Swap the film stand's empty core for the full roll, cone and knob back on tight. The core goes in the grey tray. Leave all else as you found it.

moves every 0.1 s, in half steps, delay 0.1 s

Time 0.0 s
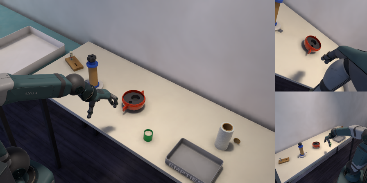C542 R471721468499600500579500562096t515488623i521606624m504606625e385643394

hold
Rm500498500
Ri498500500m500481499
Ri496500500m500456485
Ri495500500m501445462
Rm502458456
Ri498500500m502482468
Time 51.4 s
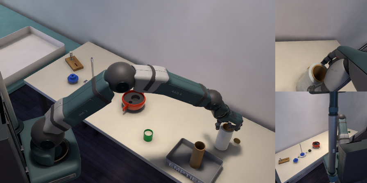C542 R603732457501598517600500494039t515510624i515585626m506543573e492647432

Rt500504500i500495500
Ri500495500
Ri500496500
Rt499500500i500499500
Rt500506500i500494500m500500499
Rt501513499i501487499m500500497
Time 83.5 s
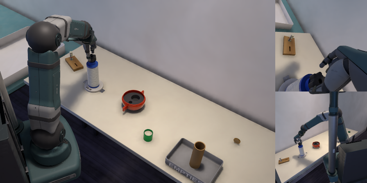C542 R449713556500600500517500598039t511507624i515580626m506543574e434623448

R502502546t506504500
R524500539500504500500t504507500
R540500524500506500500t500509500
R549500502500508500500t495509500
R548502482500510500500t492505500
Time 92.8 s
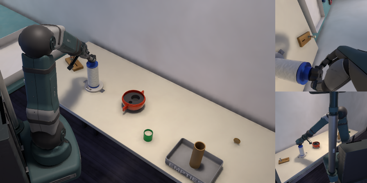C542 R451714550553577534447499585018t513522624i517567624m506544567e431620438

R504498501493508508500
R504498501491514513500m500500497
R506496502488520521500
R506496502487524523500t508530490i502477492m500501498
R507496503487524523500
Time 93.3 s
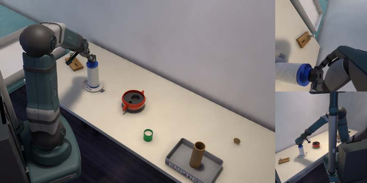C542 R451714550544587521459499591019t512521624i517566624m506544564e432620440

R507496503489526524500t510531490i502478492
R508496501491528524500
R508496501491528522500
R508498501494528521500
R509498499494528521500
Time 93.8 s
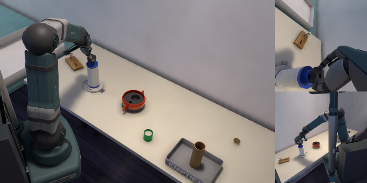C542 R451714551528596506481499598019t509521624i517566624m507545563e433621443

R509498499494530521500t514531490
R509498499496530522500t516531490
R511498498498530521500
R511498498498532521500t519531490i501478492
R511498498498532521500
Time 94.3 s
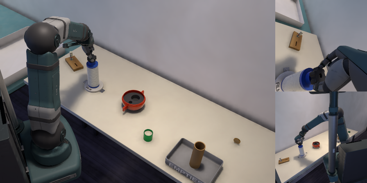C542 R451714551512599500503499600018t506522623i518566625m507545563e433621444

R511498498500532522500t521531490
R512498496501532520500
R512498496503532520500t523532489i502478492
R512498496505532521500
R513498494505532521500
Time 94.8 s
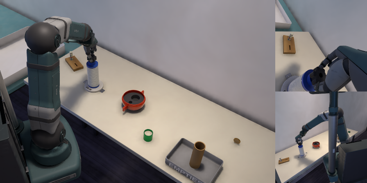C542 R451713551494600502529500596018t505523623i517566625m507545563e434621444

R513500494505532519500
R515500495507534520500
R516500493509532521500
R513500494506522513500
Ri501476490
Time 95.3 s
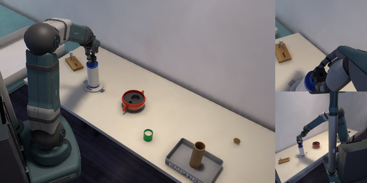C542 R451713550479597512551501586016t501525622i518567625m507545563e433621442

hold
hold
R498500499500500500500
hold
Rt516525493i502474490
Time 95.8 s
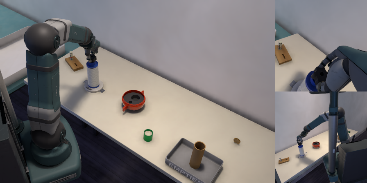C542 R451713550479597511549501587016t500526621i517568625m507545563e433621442

hold
R504500500t511515498i501483495
Rt504502500i500497499
Rt502497500i500502500
Rt503496500i500504500
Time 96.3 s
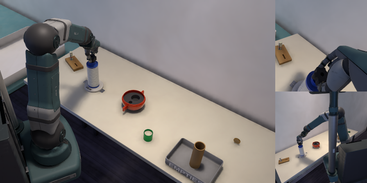C542 R450713551479597511550501586017t497525620i517569625m507545563e433621442

Rt503495501i500505500
hold
hold
R504500500i500502500
R503500499
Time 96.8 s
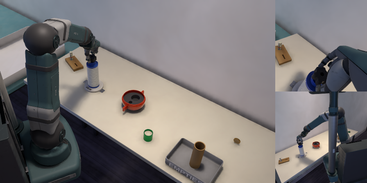C542 R451713550479597512551501586025t500520621i517575625m507545563e433621442

hold
Ri500499500
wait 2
R503500499501504503500
R505500498
hold
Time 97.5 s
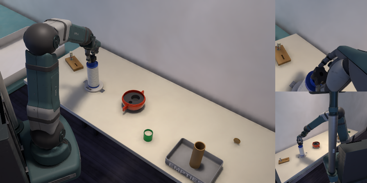C542 R451713550478597513553501585025t500520621i518575625m507545563e434621442

hold
hold
R507480498499496497500t506487502i499511501m500499504
R510458495497492492500t510484502i498519500m500498507
R504438484496484488500t511486502m500498508
R495428468495478485500t509494501i499505499m500500506
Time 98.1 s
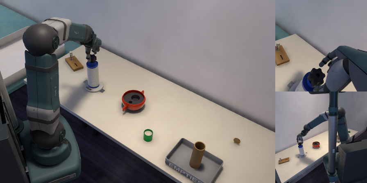C542 R453706549483598509547500588046t509506624i516591625m507543569e433620438

R487436444494476483500i499498500m500501504
R485450423494474483500t503500500m500501503
R483462421493476484500t502500500
R484470430492480486500
R487478446494484489500
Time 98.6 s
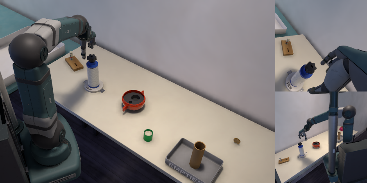C542 R450693531497600502527499596047t514504624i515590625m507544574e428619417

R490484460497488492500
R495492479497494497500
hold
hold
R500500500500500500500
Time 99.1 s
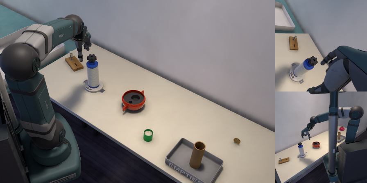C542 R449691525500600500522500598047t515504624i515589625m507544574e427619412

hold
hold
hold
hold
R500500500
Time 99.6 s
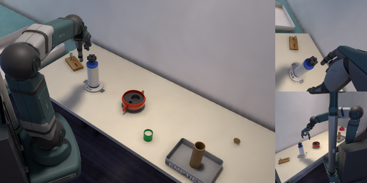C542 R449691525500600500522500598047t515504624i515589625m507544574e427619412

hold
hold
hold
hold
hold
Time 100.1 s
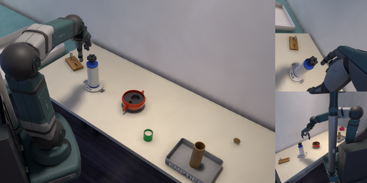C542 R449691525500600500522500598047t515504624i515589625m507544574e427619412

done
